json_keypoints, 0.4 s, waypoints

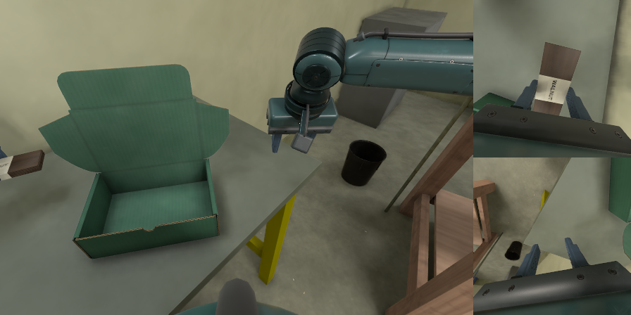R 489 -111 134, 31 -1 -95, -2 100 -2, 50. L 434 478 123, 0 1 -100, 91 42 0, 55. Base. Head 0 42. Camera 113 0 438, 74 0 -67, 0 -100 0
{"right": {"points": [452.4, -110.4, 248.1, 489.7, -146.4, 134.4, 488.6, -76.6, 133.3]}, "left": {"points": [434.6, 477.2, 243.3, 468.3, 494.1, 123.4, 400.4, 462.2, 123.2]}, "base": [0.0, 0.0, 0.000], "head": [0.001, 0.731]}

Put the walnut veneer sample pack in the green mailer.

{"right": {"points": [452.3, -110.4, 248.1, 489.7, -146.4, 134.5, 488.6, -76.7, 133.4]}, "left": {"points": [363.4, 387.3, 246.6, 394.3, 398.9, 126.3, 329.6, 375.8, 127.0]}, "base": [-0.1, 0.0, 0.000]}
